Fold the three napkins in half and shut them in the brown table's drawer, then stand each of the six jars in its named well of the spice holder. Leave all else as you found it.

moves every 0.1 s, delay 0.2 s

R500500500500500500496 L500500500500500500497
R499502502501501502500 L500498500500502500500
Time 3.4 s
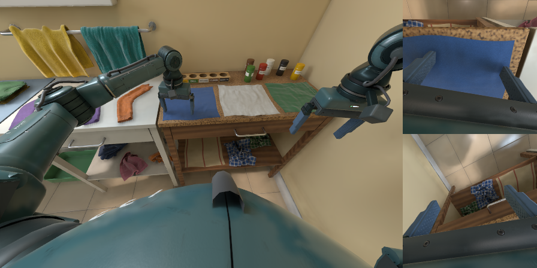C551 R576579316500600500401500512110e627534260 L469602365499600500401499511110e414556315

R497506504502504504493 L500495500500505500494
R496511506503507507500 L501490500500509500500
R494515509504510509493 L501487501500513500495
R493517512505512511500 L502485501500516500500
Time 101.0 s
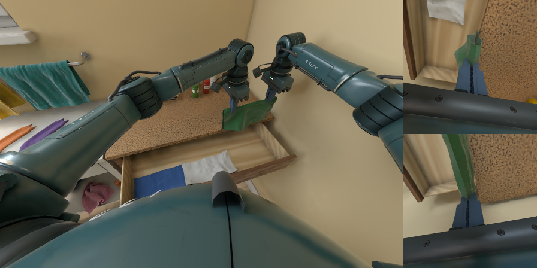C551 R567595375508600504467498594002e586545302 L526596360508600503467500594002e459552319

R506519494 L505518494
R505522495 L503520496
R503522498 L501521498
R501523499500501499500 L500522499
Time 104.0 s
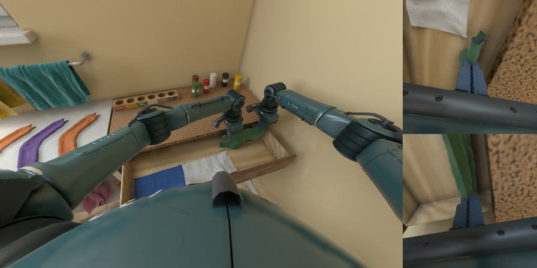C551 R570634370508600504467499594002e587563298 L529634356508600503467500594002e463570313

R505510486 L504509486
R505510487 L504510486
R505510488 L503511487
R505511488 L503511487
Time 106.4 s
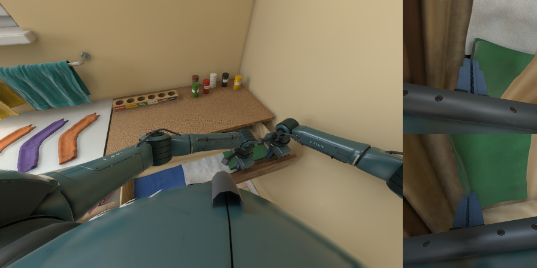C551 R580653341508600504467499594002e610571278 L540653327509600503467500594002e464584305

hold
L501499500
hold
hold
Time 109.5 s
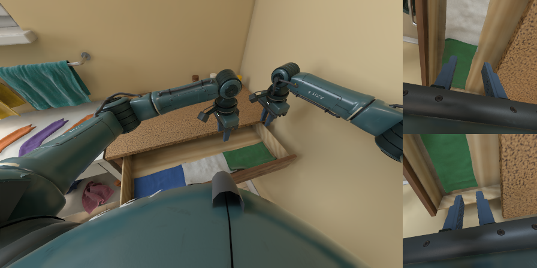C551 R564611359508600504467499595022e600555293 L516607338505600502467500594043e442565318

hold
B500501501
B498505506
B495512517
B492519528
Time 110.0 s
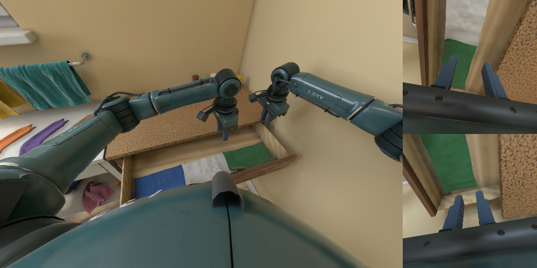C551 R564611359508600504467499595022e600555293 L516607338505600502467500594043e441564318

B489526537
B487530541
B486530542
B487528540
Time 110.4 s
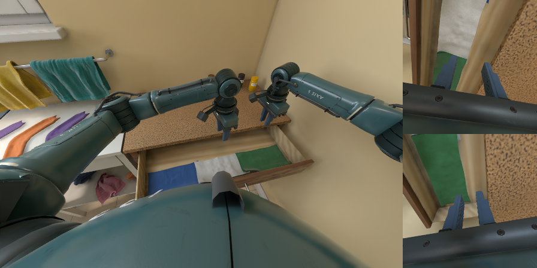C551 R564611359508600504467499594022e603555292 L516607338505600502467500594043e444564319

B490522533
B493515522
B497507511
hold
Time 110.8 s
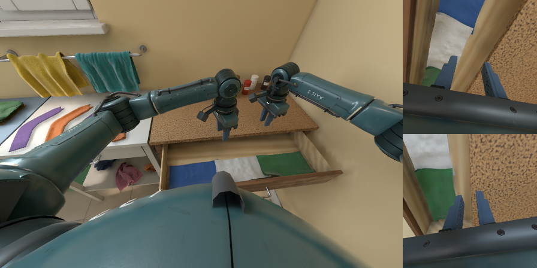C551 R565611359508600504467499595022e602555292 L516607338506600502467500594043e443564319

hold
hold
hold
hold
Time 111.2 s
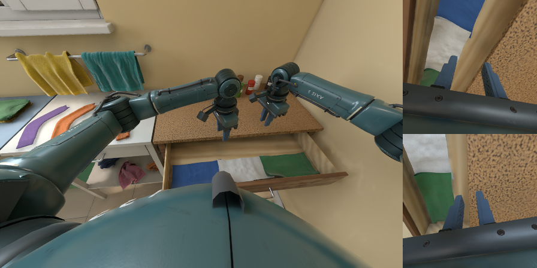C551 R564611359508600504467499595022e600555293 L516607338505600501467500594043e441565318

hold
R503501491500502501500 L491498500500499500500
R506502481501503502496 L479496499500498500500
R509504470501505504500 L466494498500496501500
R510507463501507506495 L458492498499495501500
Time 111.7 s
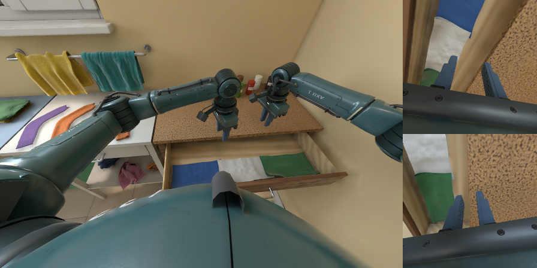C551 R565611357507600504468499595022e601555292 L515607338505600502467500594043e440564318

R510508459502507506500 L455492499499494501500
R510509458502507506497 L454492498499494501500
R510509457501507506500 L454491498500495501500
R508510458501507506500 L455492498500495501500e461492489
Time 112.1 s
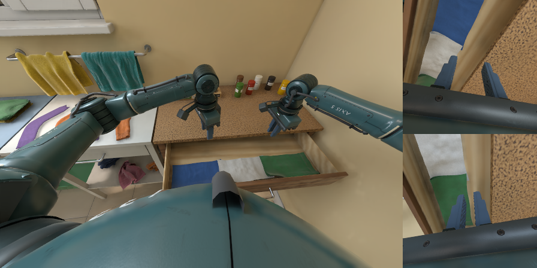C551 R569613343501600506477494597015e614557279 L498604337504600501460501592043e425565316

R507511456503505505500 L455492498499495502500e458482488
R507511453504502504496 L454491498499495502500e458481485
R508512449505500503500 L453491498499494501500
R507513449506500503495 L454492498499494501500
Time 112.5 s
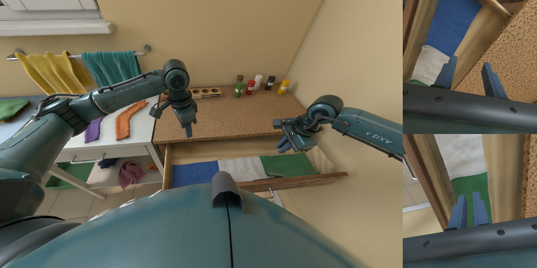C551 R573617324493599509487490599012e625557261 L479600335503600501453500588043e408561311

R506515454506500503500 L454492499499495501500
R505517461505500503500 L455491499500495501500
R503521475504499502500 L459492498500495501500
R502527487503499501500 L462493498499495501500
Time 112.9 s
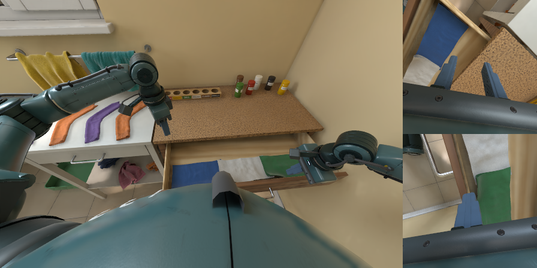C551 R576623303488598518488481597000e632551239 L459596334502600501446501584043e392556302

R501532495 L468494499499496501500
R501536498 L473495500500497501500
R500531499 L480497500500498501500
R500522500500501500500 L487498500500498501500
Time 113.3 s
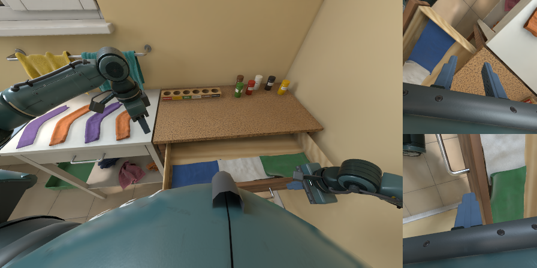C551 R577633296485596522487476596000e632550233 L443593333501600500440501580043e381553292

R500512500 L494499499
R500504500500500500500
L500500500
hold
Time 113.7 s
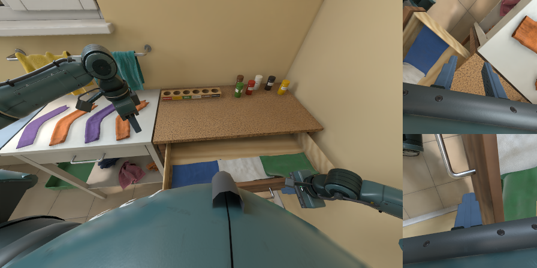C551 R577643295485596522488476596000e632555236 L437592333500600500438500578043e378552288

hold
hold
R501499500
hold
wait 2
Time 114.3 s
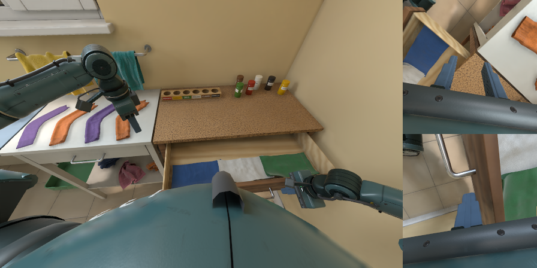C551 R577643295485596522488476596000e632555236 L437592333500600500438500578043e378552288

R500500504501500500500
R499500510502500500500
R498500517504500501500
R498500520505500501500
R498500523505500500500
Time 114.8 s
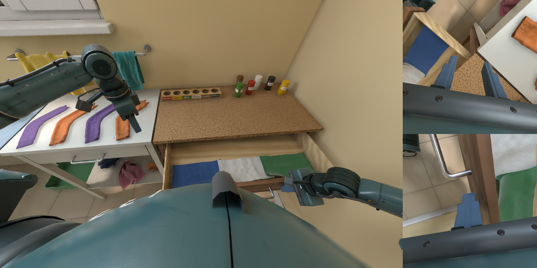C551 R577643298485596524488474596000e631555237 L437592333500600500438500578043e378552288

R497500530506500500500 L501501501
R497499530507500501500
R497499529507500501500e497505514
R497499529507500501500
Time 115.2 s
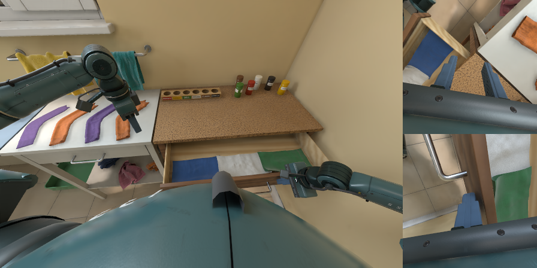C551 R576644306484594529488469594000e630558240 L437592333500600500438500578043e378552288

R497499530507499501500
R497499529507499501500
R497498530507500501500
R497498530508500501500
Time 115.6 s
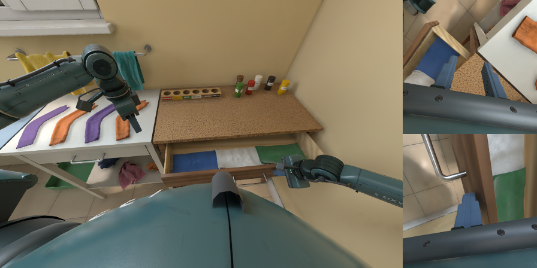C551 R575644317483591537488461591000e629561246 L437592333500600500438500578043e378552288

R497498529508500501500
R497498530509499501500
R497498530509499501500
R497498530510499502500
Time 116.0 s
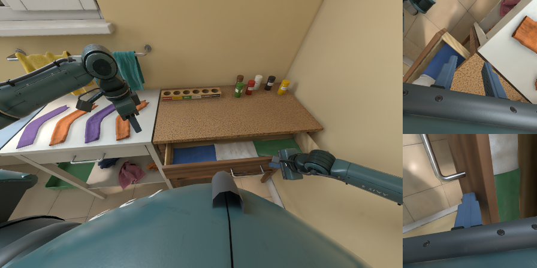C551 R573644325482588543489455588000e627563249 L437592333500600500438499578043e378552288

R497497529510499502500
R497497529510499502500
R497497530509500502500
R497497530509500502500
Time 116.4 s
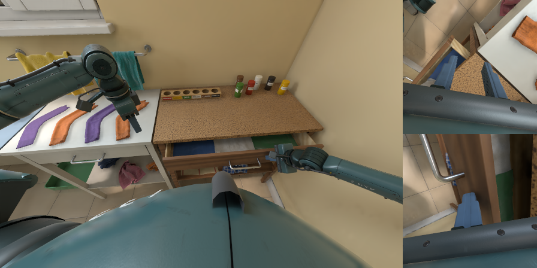C551 R572644335479583552489445583000e625567252 L437592333500600500438499578043e378552288

R497496530510499502500
R497496530509499502500
R497496529509499501500
R497495529508499501500
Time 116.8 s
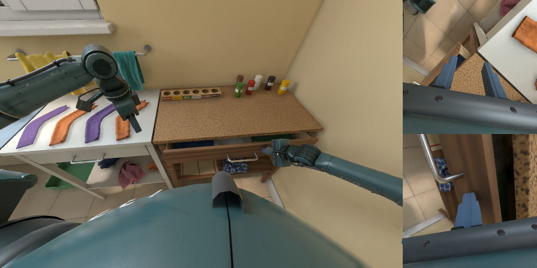C551 R571644345477576560490436577000e623570256 L437592333500600500438500578043e378552288

R497495528506499502500
R497495527505499502500
R498495524
R498495520504500501500
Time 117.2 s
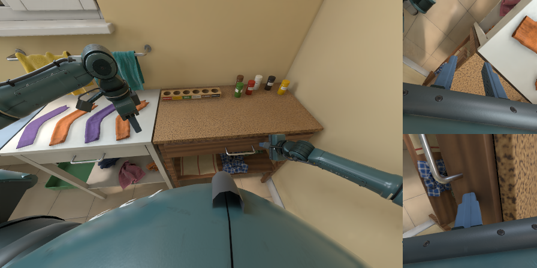C551 R570644354475572565491431572000e620573260 L437592333500600500438500578043e378552288

R498495516e496499509
hold
R499495508
hold
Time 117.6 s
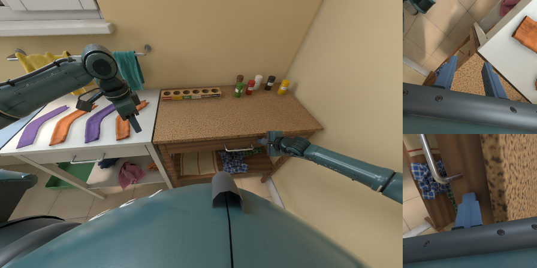C551 R569645359474570566491430571000e617574264 L437592333500600500438500578043e378552288

hold
R499495508
R499495509
R499495510
R499495510
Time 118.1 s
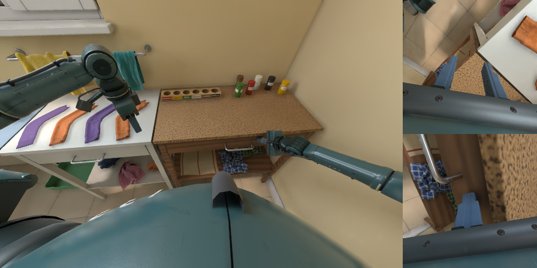C551 R569645360474570567491430571000e617573265 L437592333500600500438500578043e378552288

hold
hold
R499495511
R499495512
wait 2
R500494503
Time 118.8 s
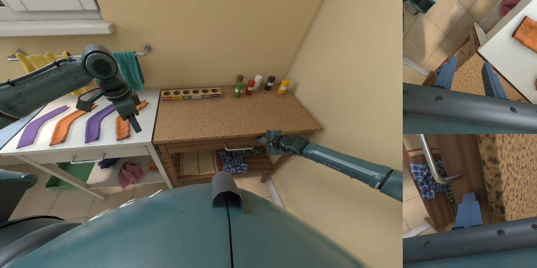C551 R569645360474571566491430571000e617573266 L437592333500600501438499578043e378552288

R501494492
R503493476503499500500
R505496464501499499510
R506493467498497496508
R505491474495495492514
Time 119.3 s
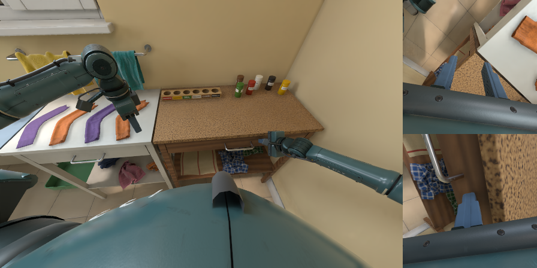C551 R570643355474569567491429569000e620573260 L437592333500600500438500578043e378552288

R506486479494493489500
R508482481493493488512
R510478483492493488500
R511475484492492488507
